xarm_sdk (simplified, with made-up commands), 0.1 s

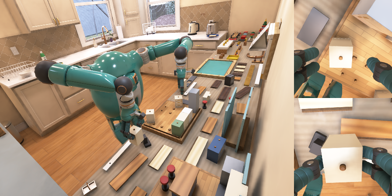R 491 -213 163, 1 0 -100, 25 -97 0, 43, tips 0 -30 145, 12 29 146, -12 29 146. L 401 232 158, 0 -1 -100, 68 -73 1, 67, tips 0 43 145, 12 -42 147, -12 -42 146. Base. Camera 966 -454 639, -70 50 -51, 64 76 -13
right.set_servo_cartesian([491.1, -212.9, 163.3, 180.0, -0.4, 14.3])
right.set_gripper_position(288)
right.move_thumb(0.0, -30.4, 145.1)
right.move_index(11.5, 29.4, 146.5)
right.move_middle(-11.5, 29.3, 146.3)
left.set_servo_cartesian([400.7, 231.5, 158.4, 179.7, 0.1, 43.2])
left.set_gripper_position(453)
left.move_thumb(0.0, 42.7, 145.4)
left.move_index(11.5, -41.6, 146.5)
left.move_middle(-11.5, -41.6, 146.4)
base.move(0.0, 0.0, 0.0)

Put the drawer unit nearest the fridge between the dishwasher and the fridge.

right.set_servo_cartesian([491.2, -212.8, 163.3, 180.0, -0.4, 14.3])
right.set_gripper_position(185)
right.move_thumb(0.0, -15.3, 141.1)
right.move_index(11.5, 15.7, 143.5)
right.move_middle(-11.5, 15.7, 143.3)
left.set_servo_cartesian([399.8, 231.8, 156.2, 179.7, 0.2, 44.3])
left.set_gripper_position(458)
left.move_thumb(0.0, 43.5, 145.4)
left.move_index(11.5, -41.9, 146.6)
left.move_middle(-11.5, -42.0, 146.4)
base.move(-0.2, -0.1, 0.0)
